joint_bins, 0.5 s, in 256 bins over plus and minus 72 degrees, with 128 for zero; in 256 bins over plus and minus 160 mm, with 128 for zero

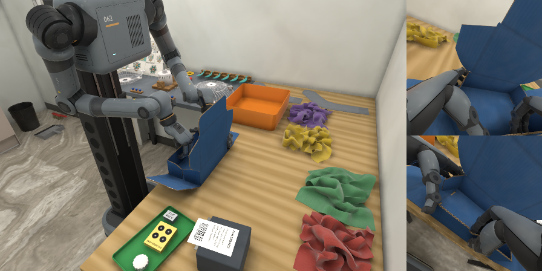R joints -29 -5 -21 122 164 70 -173, 359 -56 45, -17 -1 -99, 99 0 -17, 1, tips 16 35 123, 24 53 123, 6 53 124, -13 52 120. L joints -12 37 -41 111 29 -22 68, 421 51 52, -2 -85 -53, -97 -11 21, 96, tips 18 37 106, 32 -130 106, 6 -131 107, -20 -131 104. Torso joints 772. Base. Camera 828 -689 639, -42 72 -55, 88 48 -4

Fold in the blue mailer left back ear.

128 128 128 128 128 128 128 77 128 118 128 129 141 129 128 141 128 127 138 128 128 128 128 128 128 128 128 255 128 128 128 128 128 128 128 128 128 128 128 128 128 128 128 128
